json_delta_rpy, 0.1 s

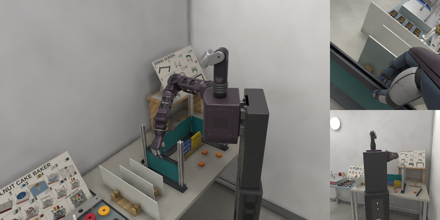R 352 -38 177, -21 1 -98, 40 91 -8, 8, tips 13 27 105, 18 48 105, 3 47 105, -10 46 102, -23 44 92. Base. Camera 51 1139 1157, 19 -85 -50, -98 -18 -7

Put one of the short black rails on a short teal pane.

{"arm": {"position": {"x": 0.7, "y": -0.4, "z": 0.2}, "grip": 0.00}}
